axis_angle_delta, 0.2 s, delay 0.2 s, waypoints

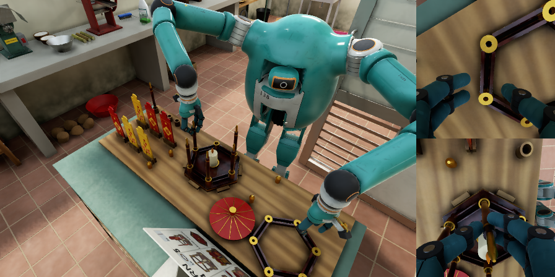R 434 -218 178, -6 0 -100, -99 16 6, 4, tips 0 -11 146, 12 10 147, -12 11 147. L 541 283 84, -1 0 -100, 77 -63 -1, 36, tips 0 27 145, 12 -26 147, -12 -26 147. Base. Camera 960 189 776, -60 -39 -70, -52 85 -2

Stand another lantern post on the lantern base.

right position: 0.0 0.0 0.1; rotation: 0.17 0.98 0.06 0.9; gripper: 2.0; thumb: 0.0 -0.9 0.0; index: 0.0 0.9 0.0; middle: 0.0 0.9 0.0
left position: 0.0 -0.1 0.0; rotation: 0.12 -0.12 -0.99 0.2; gripper: 3.6; thumb: 0.0 0.0 0.0; index: 0.0 0.0 0.0; middle: 0.0 0.0 0.0
base: -0.1 0.0 0.0
